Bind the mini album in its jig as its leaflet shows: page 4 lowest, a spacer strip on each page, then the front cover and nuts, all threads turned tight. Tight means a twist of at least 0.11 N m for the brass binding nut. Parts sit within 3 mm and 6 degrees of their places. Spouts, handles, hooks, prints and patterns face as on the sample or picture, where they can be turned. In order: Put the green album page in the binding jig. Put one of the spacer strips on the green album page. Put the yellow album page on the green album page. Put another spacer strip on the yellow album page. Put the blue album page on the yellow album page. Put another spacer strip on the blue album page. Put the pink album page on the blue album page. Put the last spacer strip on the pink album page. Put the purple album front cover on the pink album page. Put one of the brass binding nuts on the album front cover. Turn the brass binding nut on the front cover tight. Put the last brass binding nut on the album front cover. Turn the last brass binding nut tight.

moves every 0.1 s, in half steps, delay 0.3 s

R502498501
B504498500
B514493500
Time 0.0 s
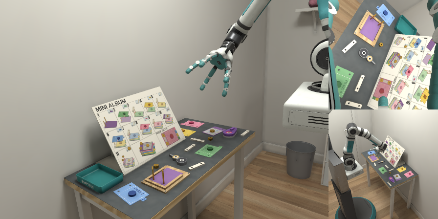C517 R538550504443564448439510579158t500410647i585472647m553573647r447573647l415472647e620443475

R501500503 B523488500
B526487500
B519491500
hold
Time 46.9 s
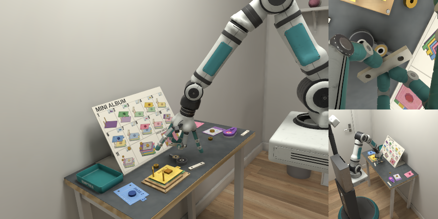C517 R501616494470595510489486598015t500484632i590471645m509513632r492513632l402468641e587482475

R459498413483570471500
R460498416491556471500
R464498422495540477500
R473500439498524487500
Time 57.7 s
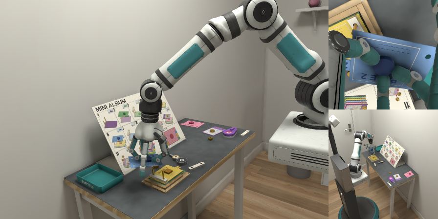C517 R480609459489599499405490529023t500479632i590471645m512516632r489514632l411471645e573491466

R532528524503472492500
R517530512501488496500
R507518505501496498500
hold
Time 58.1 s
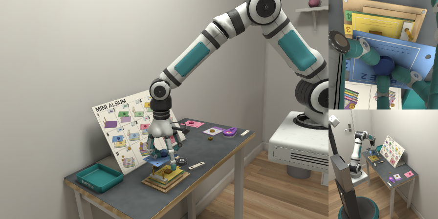C517 R491613469499600500401499485023t500479632i590471645m512516632r489514632l411471645e574490469

hold
R503502499496502501500
R503508499491502501500
hold
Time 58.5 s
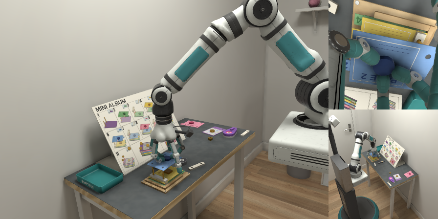C517 R492616469500600500402500482023t500479632i590471645m512516632r489514632l411471645e573491469

R502502501
hold
Rt500504498m498494496
hold
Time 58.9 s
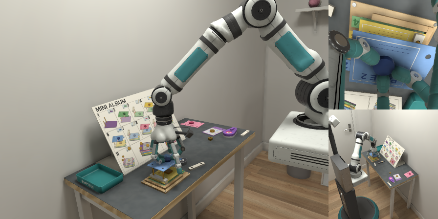C517 R492618469500600496402499483023t500479632i590471645m512516632r489514632l411471645e572491470

hold
R504500501
R504502499
R503506499
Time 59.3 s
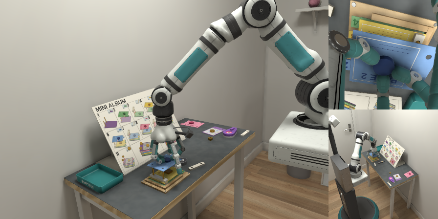C517 R492618469500600496401499483023t500479633i590471645m512515632r489514632l411471645e572491470

R502508501
hold
hold
hold
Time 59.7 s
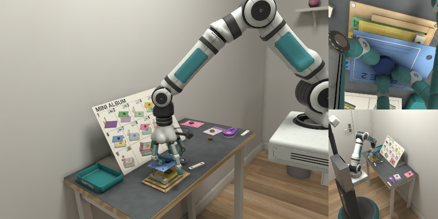C517 R492619469500600496401499483023t500479633i590471645m512515632r489514632l411471645e572492470

R503504499503502497500
R502514501506502496500r500498499
R502524501505500498500
R502530501
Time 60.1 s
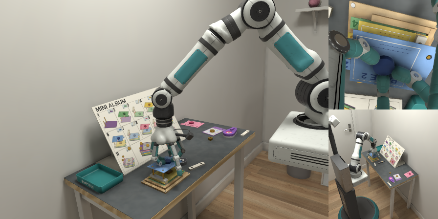C517 R492620469500600496401499483023t500479633i590471645m512515632r489514632l411471645e571492470

R503526499
R503518499
R502508501
hold
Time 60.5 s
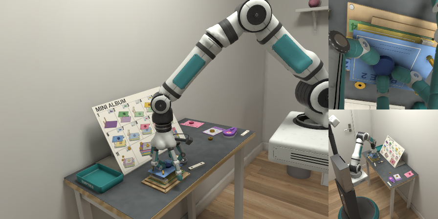C517 R492625469502600499401502484023t500479633i590471645m512515632r489514632l411471645e567495469

hold
hold
Rt500502498m499497498r500499500
R504496501t500501500m500499500r500499500
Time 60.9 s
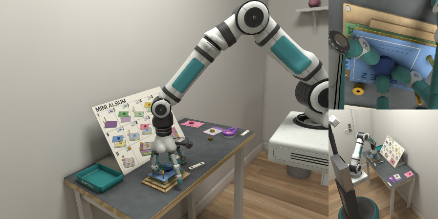C517 R492627469502600499401502483023t500479633i590471645m512515632r489514632l411471645e567496469

R504494501t500499500m500501500r500501500
R502492501m501501500r499501500
R503488499t500499500
R506480502t500499500m501501500r499502500
R516470508t500495500i502500499m503504500r497504500l498500499
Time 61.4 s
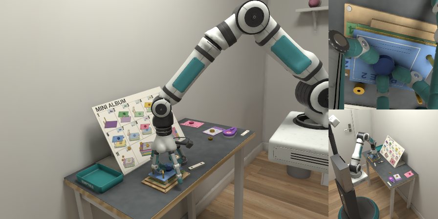C517 R492627469502600499401502483025t500477633i590471645m512517632r489515632l411471645e567496469

R531466515501496504500t500492499i512496493m505507500r494509500l488496493
R554472528502486513500t500493499i513496492m505507500r494509500l484495491
R574484541502478518500i513496492l485495490
R591494549505472517500i511496492l488496491
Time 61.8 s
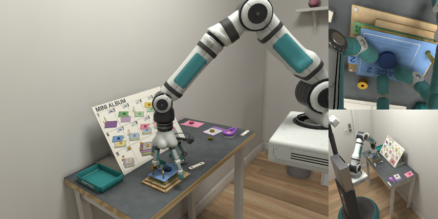C517 R495621471501600500402501482035t500472633i593470643m515520632r486519632l408470643e572491470

R596498553505466510500i509497493l492497493
R591502549505466498500i507497494l494498495
R579508545502470488500i505498496m500501500
R558526533501476485500
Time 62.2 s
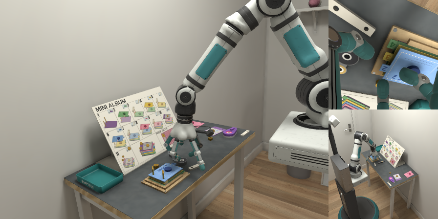C517 R513620481489599501408490462046t500468632i608465634m518525632r481525632l390464632e588482473

R539542522501482485500
R521544512500490489500
R511534506499496496500
R506518502i501500499
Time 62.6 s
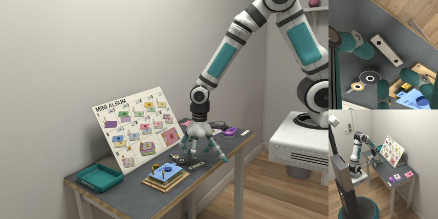C517 R526625488498600500416498446047t500469632i612463630m518525632r481525632l387463629e588482476

hold
hold
hold
R500508500i502499498
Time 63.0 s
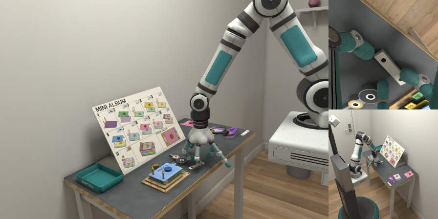C517 R527630489500600500417500444047t500469632i611464631m518525632r481525632l387463629e584484478

R500518500
R500524500
R502522501i501500499
R502512501500500500500
hold
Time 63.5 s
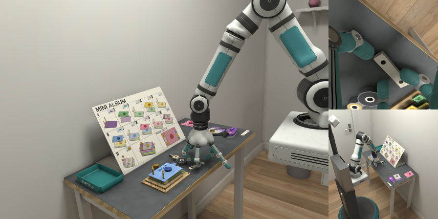C517 R527633489500600500417500444047t500469632i612463630m518525632r481525632l387463629e581486478

hold
Rt500501500m499499500r501499500
R502498501t500504500m498496500r503496500
hold
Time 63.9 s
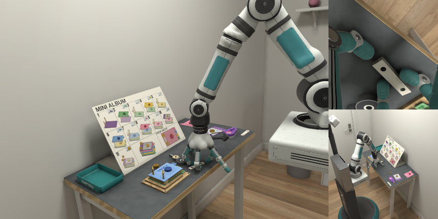C517 R527635489500600500417500444047t500469632i611464631m518525632r481525632l387463629e580486478

Rm497496500r503496500
Rt500502500m497496500r503496500
Rt500505500r503496500
Rm499499500r501498500
Rt500504500m500501500r500501500
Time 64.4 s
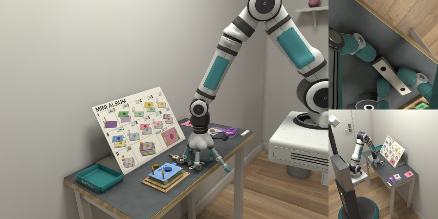C517 R527635489500600500417500444037t500472632i611464631m516521632r484521633l387463629e580486478

Rt500504500
Rt500504500
Rt500504500
Rt500499500m499499500r501499500
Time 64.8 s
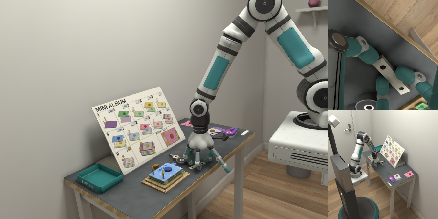C517 R527635489500600500417500444032t500478632i611464631m515520633r485519633l387463629e580486478

Rt500500499i500500499m498497498r503497498l501500501
Rt500503497i497501503m497496497r504496497l505502504
Ri494502505l507503506
Ri494502505m496497498r503497498l506502505
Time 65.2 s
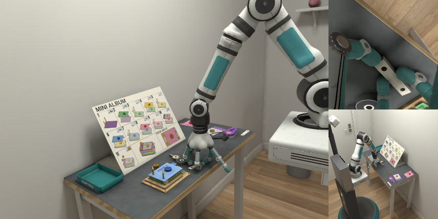C517 R527635489500600500417500444031t500480632i611464631m515520633r485520633l387463629e580486478

Ri494502505l506502505
Rt500501500i494502504l506502505
Ri496501503r504498498l506502505
Rm496499498l506502505
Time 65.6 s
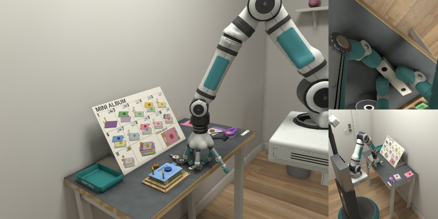C517 R527635489500600500417500444027t500482630i605466636m515518632r486518632l393466635e580486478

hold
R503492499r504499498
R503478499
R501458498499504502500m495499498
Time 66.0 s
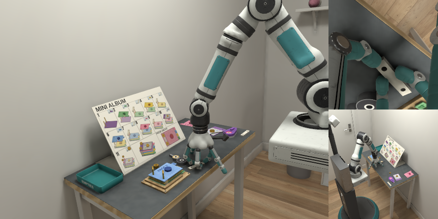C517 R527635489500600501417500444027t500482631i599468641m515518632r486517632l396466637e580486478

R495434496499514508500
R488424487499530515500r505499498
R477430475498546523500
R461448461496558524500
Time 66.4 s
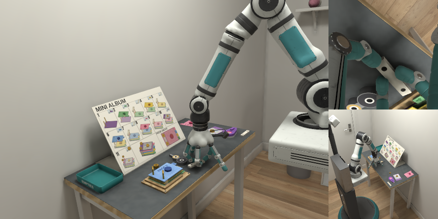C517 R526629489499600501416499446027t500482631i600467640m515518632r485518632l400468640e587482477

R447472447490564522500
R434490441486568514500
R429498437483570505500
R427498436483570494500r506499498
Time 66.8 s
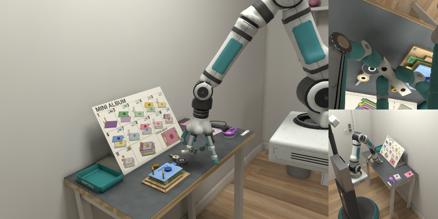C517 R519616482484599502403484480027t500482631i600467640m515518632r485518632l400468640e596478472

R427498436484570484500m494499498
R432498440489564477500
R437500444493550476500t500500501r506499497
R449502452498532482500m494499497
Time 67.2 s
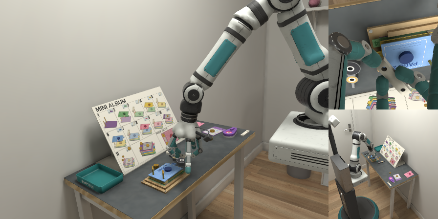C517 R503616468484599500407485532027t500482631i600467640m515518632r486518632l400468640e584483468

R465504466499516491500
R481502481499506497500t500500499
hold
Rr507499497
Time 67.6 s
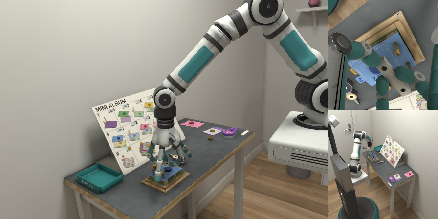C517 R491616456500600500421500561027t500482632i600467640m515518632r486518632l400468640e572492464

Rm493499497
R502498501t500502499m497498498r503498498
R502500501
R501504498
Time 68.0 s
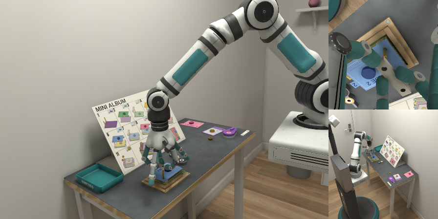C517 R489617455500600499422501562027t500482631i600467640m515518632r486518632l400468640e571493463

R501506498t500501499
R502506501
R504506501
R504508501
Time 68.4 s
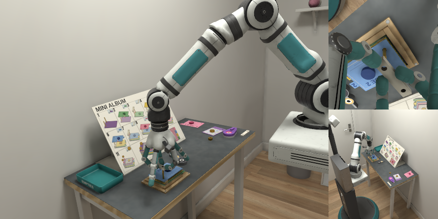C517 R489617455500600499422501562026t500483630i600467640m515518632r486517632l400468640e570493463

R503506499
hold
R502498501
Rr504499499
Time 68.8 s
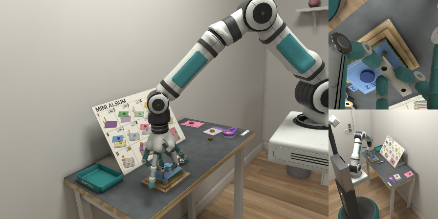C517 R489620455500600499422500562026t500483630i600467640m515518632r486517632l400468640e569494463

hold
R502502501499500497500m496499499
R502508501496502494500
R502518501496502494500m496499498
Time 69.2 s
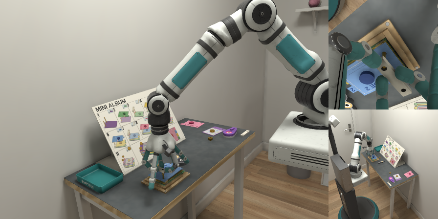C517 R489620455500600499422500562026t500483630i600467640m515518632r486517632l400468640e569494463

R502524501
R502524501
R502520501
R504512501
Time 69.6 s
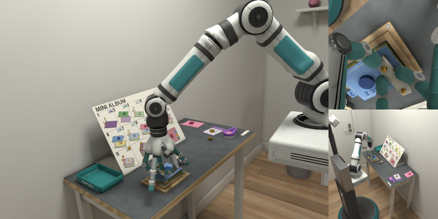C517 R489624455504600497422505563026t500483630i600467640m515518632r486517632l400468640e566497463

Rr504500498
hold
R502498501
hold
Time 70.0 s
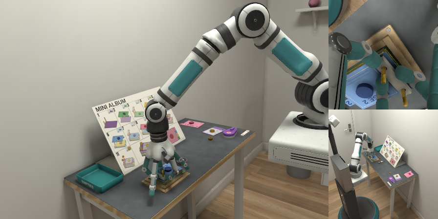C517 R489627455504600497422504563026t500483630i600467640m515518632r486517632l400468640e565498463

Rr505500498
Rm498499499r502500499
Rm499500500r500499500
R503496499t500499500m500501500r499500500
R503494499m501501500r499501500
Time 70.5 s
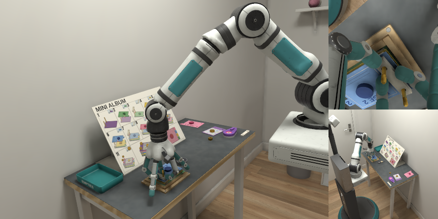C517 R489627455504600497422504563026t500483630i600467640m515518632r486517632l400468640e565498463

R502490501t500498500m501501500r499502500
R503482503t500493501i505499496m502504500r498504500l495498496
R506470508t500490502i506498496m503506501r498506501l493498495
R511456517i510497492m502505501l490497492
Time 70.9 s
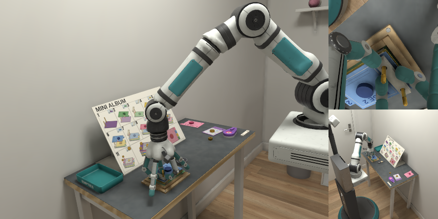C517 R489626455504600497422504563028t500482630i600467640m516519632r485518632l400468640e565498463

R523452538501498503500m500502501
R539456565500496506500t500498501l494498495
R551470590500492513500i504499496l496498496
R554484604502486518500i503499497
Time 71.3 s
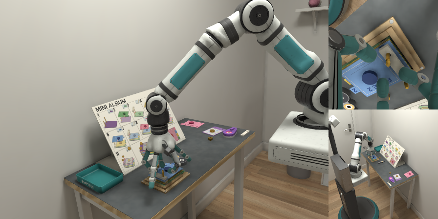C517 R491618459503600498422504562041t500472632i608465634m518524633r483523632l392465633e570493465

R554494610506482519500i503499497l498499498
R549498613510478520500l497499497
R546500616513476522500
R542500615519476519500i503499497l499500499
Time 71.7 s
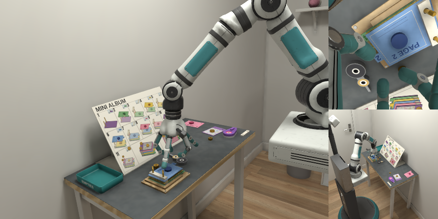C517 R501614480491600498416493554042t500471633i610464632m517524633r483523633l389464631e583484473

R540498616520476516500l499500499
R537498617521476512500
R536498619521478507500l498499498
R534498618521478501500
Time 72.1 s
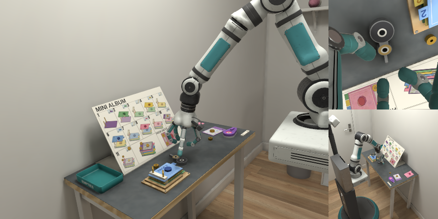C517 R509614505476597506410476537042t500471633i611464631m517524633r483523633l389464631e592480480

R532500620518478496500
R529500621517478493500l499500499
R529498623516478491500
R529498621513478488500
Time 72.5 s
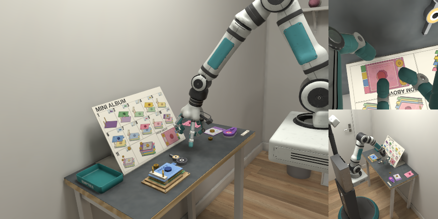C517 R516614531472595515406470517042t500471633i611464631m517524633r483523633l388463629e594481487

R527498622510478484500
R524498623504478482500l498499498
R520498622498476480500
R519498621495476479500
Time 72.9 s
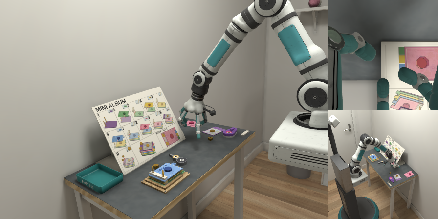C517 R522614558477595519403477498042t500471633i611464631m517524633r483523633l389464631e593485498

R516498622492476480500l499500499
R510500620490478481500
R506506615489482483500
R503518605489486488500
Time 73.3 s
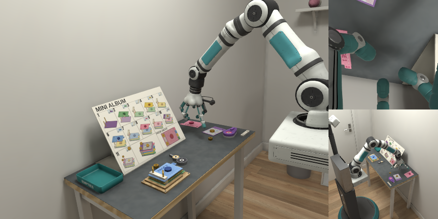C517 R526614584489599512402491480042t500471633i611464631m517524633r483523633l387463629e588495513

R500532589491490490500
R500550566494494494500
R500558542497496497500
R500548519
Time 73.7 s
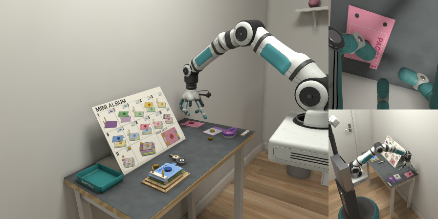C517 R527619607499600502405499470042t500471633i611464631m517524633r483523633l389464631e582515530

R498532506
R500514500
R501502498500500500500
hold
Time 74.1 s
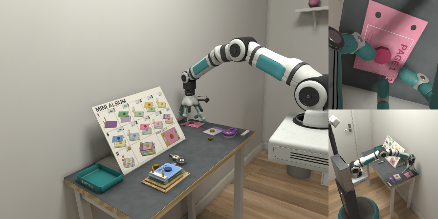C517 R526629613500600500405500468042t500471633i611464631m517524633r483523633l389464631e580526536

R501498498
hold
hold
R501498498
R501498496
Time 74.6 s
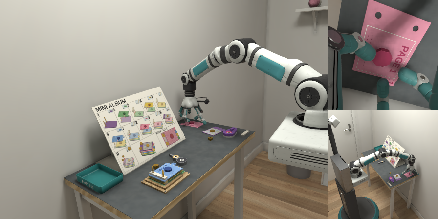C517 R526630613500600500405500468042t500471633i611464631m517524633r483523633l389464631e580527536

hold
R501498498
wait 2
R503504499
R504514501
R504520501
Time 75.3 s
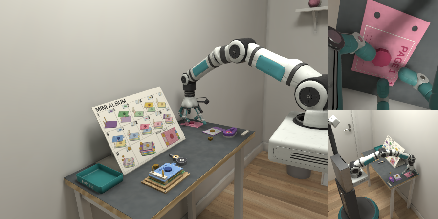C517 R526630612500600500405500468042t500471633i611464631m517524633r483523633l389464631e580527536

R503520499499500502500
R501514498
hold
hold
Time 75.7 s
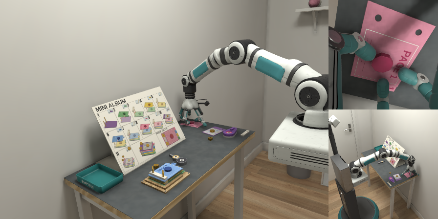C517 R526634613500600500405500468042t500471633i611464631m517524633r483523633l389464631e580529536

Rt500501500i502499498m500499500r501500500
Rt500505500m497496500r503497500
Rt500505500r503496500
Rt500505500m497496500r503496500
Rt500504500m497496500r503496500
Rt500504500m497496500r503496500
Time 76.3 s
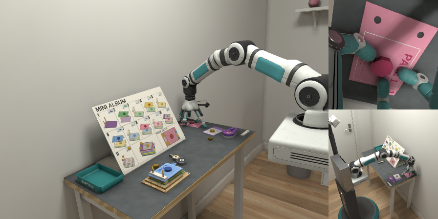C517 R526635613500600500405500468037t500474633i612463630m516522633r484522633l389464631e580529537

Rt500504500m497496500r503496500
Rt500499500m497496500r500499500
Rt500500499m499499499r500499499
Rt500503498i499500501m499498498r502497498l499500499
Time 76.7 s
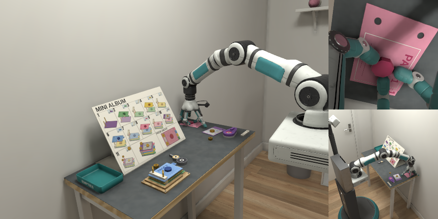C517 R526635613500600500405500468027t500479633i613463629m512517633r487518633l389464631e580529537

Rt500505497i496501504m499498497r503497497l503501502
Ri493502506m499498498l505502504
Ri493503506r502497498l505501504
Ri494502505m498498499l503501502
